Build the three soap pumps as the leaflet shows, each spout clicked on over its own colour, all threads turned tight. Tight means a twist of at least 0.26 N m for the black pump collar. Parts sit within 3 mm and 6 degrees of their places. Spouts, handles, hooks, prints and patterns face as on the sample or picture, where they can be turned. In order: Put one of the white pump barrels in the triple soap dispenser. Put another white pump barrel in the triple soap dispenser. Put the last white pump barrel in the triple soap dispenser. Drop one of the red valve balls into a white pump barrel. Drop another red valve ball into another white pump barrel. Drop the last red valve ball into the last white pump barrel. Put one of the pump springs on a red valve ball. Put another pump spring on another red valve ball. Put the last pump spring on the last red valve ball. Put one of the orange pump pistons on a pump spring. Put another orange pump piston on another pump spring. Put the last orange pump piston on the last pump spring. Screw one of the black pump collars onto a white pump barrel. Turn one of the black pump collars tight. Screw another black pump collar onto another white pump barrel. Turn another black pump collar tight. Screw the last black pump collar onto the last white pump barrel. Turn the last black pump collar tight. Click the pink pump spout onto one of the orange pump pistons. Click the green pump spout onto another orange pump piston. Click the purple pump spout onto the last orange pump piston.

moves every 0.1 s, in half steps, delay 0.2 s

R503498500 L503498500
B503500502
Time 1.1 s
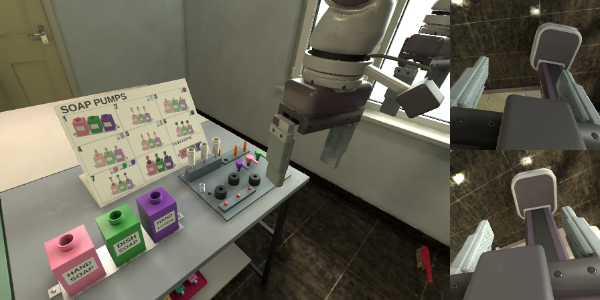C534 R590543352501600500590499543094e639442329 L530552313501600500591499542094e564440288

B512500508
B524500517
B535500524
B544500530
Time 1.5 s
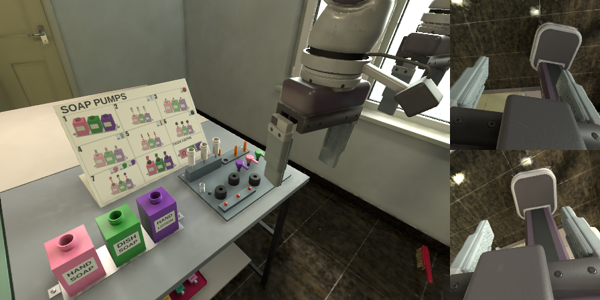C534 R588542353501600500590499544094e637442331 L529552313500600501590499544094e563440289

B552500535
B557501539
B559501541
B558501540
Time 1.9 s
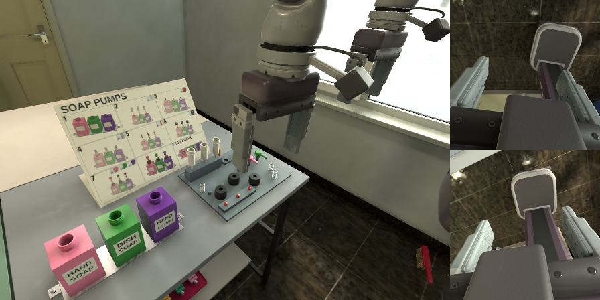C534 R568543370501600500584499554094e620442353 L514552323501600500584499554094e551440303

B556501538
B551501535
B544501530
B534500524
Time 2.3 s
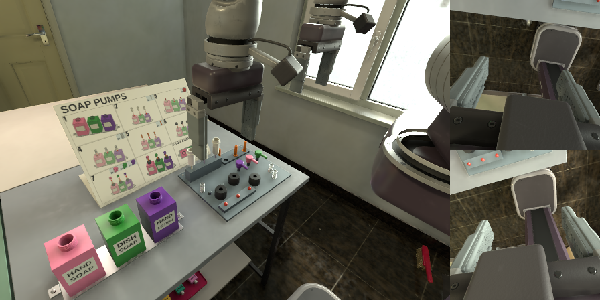C534 R548543382501600500578499563094e604442368 L499553329501600500578499562094e540440312

B523500517
B512500508
hold
hold
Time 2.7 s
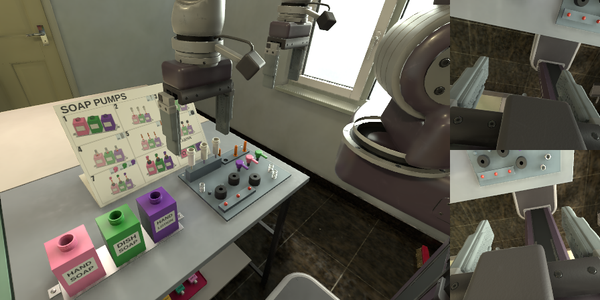C534 R535543388501600500573499568094e590442380 L490553332501600500574499568094e531439319

hold
hold
hold
hold
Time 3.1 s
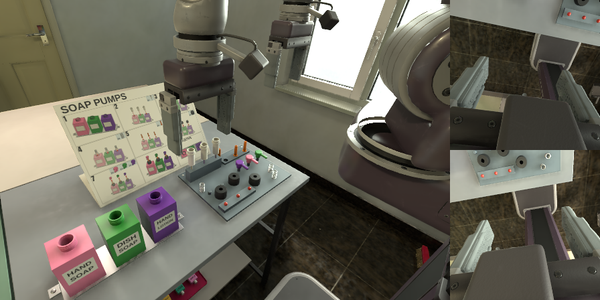C534 R536543387501600500573499568094e589442380 L491552332501600500574499567094e530440319

hold
hold
R509498502 L503500503
R525498520 L497516527
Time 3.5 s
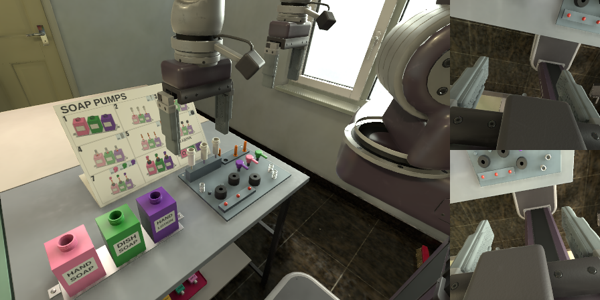C534 R536543388501600500573499568094e589442380 L490553332501600500574499567094e530440319

R545500543 L492532554500500500460
R563500559 L486546579500500500460
R575500569 L484556593501500501468
R584498577 L483560597
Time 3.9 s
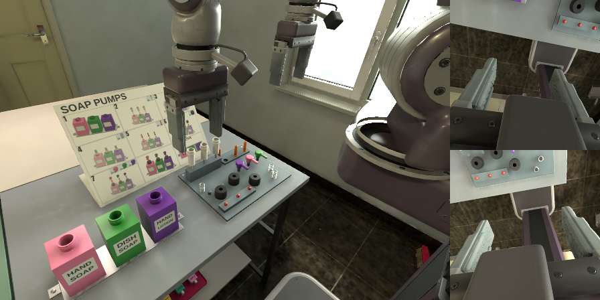C534 R542543394501600500573500568094e593441382 L489558340501600500574499568058e526442323

R589498581 L483562597
R594500584 L483562597
R596500585 L482560596
R596498585 L482560596
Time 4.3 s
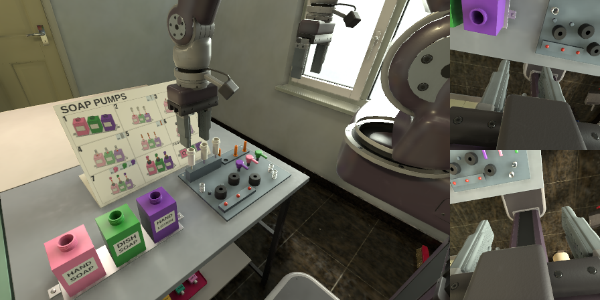C534 R563543413500600499573501568094e606437387 L484573364501600499574500567041e514457342

R593498582503500497500 L482562596
R587500577 L483562595
R579500570 L484560587503502503500
R570498559 L487550569
